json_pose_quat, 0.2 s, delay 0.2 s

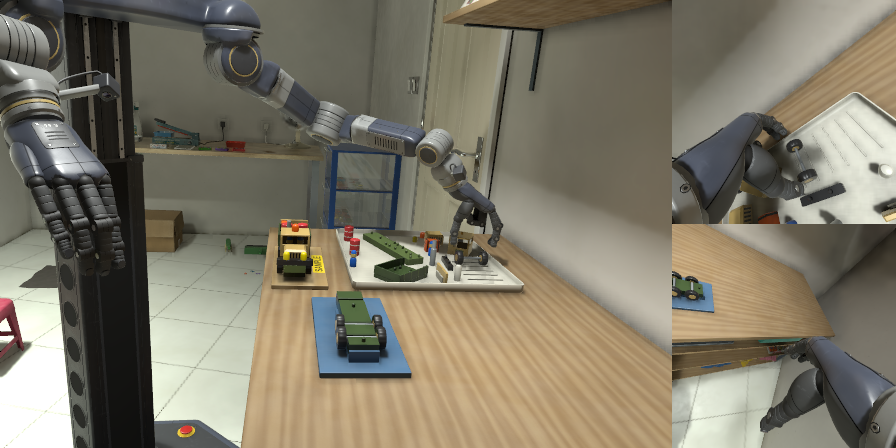R 400 -287 202, 0 0 -100, 100 0 0, 96, tips 15 -12 123, 21 106 124, 4 106 125, -13 107 122, -28 104 102. L 537 543 64, 0 0 -100, -74 -68 0, 78, tips 15 0 125, 24 -93 126, 7 -93 125, -10 -40 66, -22 -40 59. Base. Camera 928 -538 387, -57 78 -27, 80 60 6
{"right": {"position": [0.400, -0.287, 0.202], "rotation": [0.002, -0.707, -0.707, 0.000], "gripper": 0.096, "thumb": [0.015, -0.012, 0.123], "index": [0.021, 0.106, 0.124], "middle": [0.004, 0.106, 0.125], "ring": [-0.013, 0.107, 0.122], "little": [-0.028, 0.104, 0.102]}, "left": {"position": [0.537, 0.543, 0.064], "rotation": [0.002, 0.916, -0.402, -0.001], "gripper": 0.078, "thumb": [0.015, 0.000, 0.125], "index": [0.024, -0.093, 0.126], "middle": [0.007, -0.093, 0.125], "ring": [-0.010, -0.040, 0.066], "little": [-0.022, -0.040, 0.059]}, "base": [0.000, 0.000, 0.000]}

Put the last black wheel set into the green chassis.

{"left": {"position": [0.537, 0.543, 0.060], "rotation": [0.000, 0.916, -0.402, -0.001], "ring": [-0.010, -0.040, 0.065]}}
